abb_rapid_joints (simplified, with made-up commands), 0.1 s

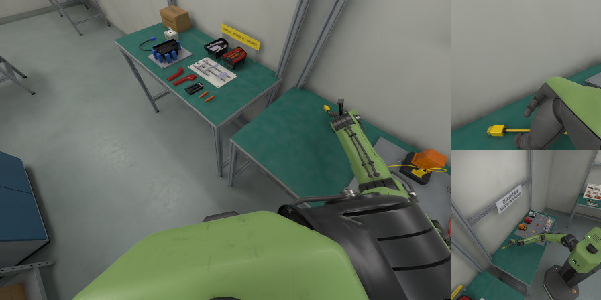R joints 6 51 74 -47 123, 527 -646 34, 72 -13 -68, -12 -99 5, 18, tips 15 24 124, 15 71 125, 7 43 74, -10 40 66. Torso joints 667. Base. Camera 115 -12 595, 48 -9 -87, -18 -98 0
MoveAbsJ [5.6,51.3,74.0,-47.4,122.9], v10, fine, tool0;
g_MoveTo 17.9;
Set_thumb [15.4,24.1,124.0];
Set_index [15.4,70.5,125.3];
Set_middle [6.5,43.4,74.0];
Set_ring [-10.1,40.2,66.0];
Set_torso [667.3];
Set_base [0.0,0.0,0.0];

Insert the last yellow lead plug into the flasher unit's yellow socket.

MoveAbsJ [13.1,48.1,65.8,-42.1,113.5], v400, fine, tool0;
g_MoveTo 18.2;
Set_thumb [15.3,24.2,124.0];
Set_index [15.3,70.6,125.3];
Set_middle [6.5,43.6,73.3];
Set_ring [-10.1,40.2,66.1];
Set_base [-0.1,0.0,0.0];
